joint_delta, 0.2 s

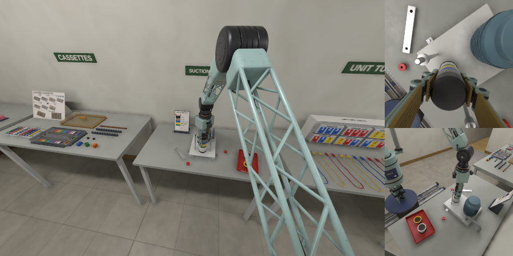R joints -18 50 89 0 41 -30, 858 265 136, 0 0 -100, 74 -67 0, 56. Torso joints 148. Camera 67 224 834, 80 13 -58, 16 -99 0

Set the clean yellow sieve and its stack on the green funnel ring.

R500501500500499500510
